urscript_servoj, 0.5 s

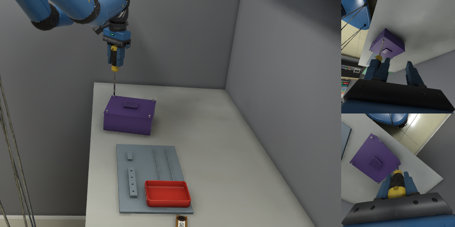R joints -46 53 38 0 -89 22, 524 242 216, 2 2 -100, -40 92 1, 32. L joints 27 32 74 39 -113 -101, 587 329 247, 11 -59 -80, 99 7 9, 44. Torso joints 842. Base. Camera -185 -1236 735, 51 76 -40, 85 -51 11
servoj([-0.8005, 0.9288, 0.6652, -0.0028, -1.5616, 0.3911]) # right
rq_move(169) # right
servoj([0.4684, 0.5660, 1.2983, 0.6731, -1.9693, -1.7622]) # left
rq_move(135) # left
set_torso([0.842])
set_base([0.000, 0.000, 0.0000])

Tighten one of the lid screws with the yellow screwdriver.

servoj([-0.7997, 0.9422, 0.6316, 0.0025, -1.5450, 1.5637]) # right
rq_move(255) # right
servoj([0.4685, 0.5677, 1.2949, 0.6728, -1.9685, -1.7630]) # left
set_base([0.000, 0.000, 0.0001])
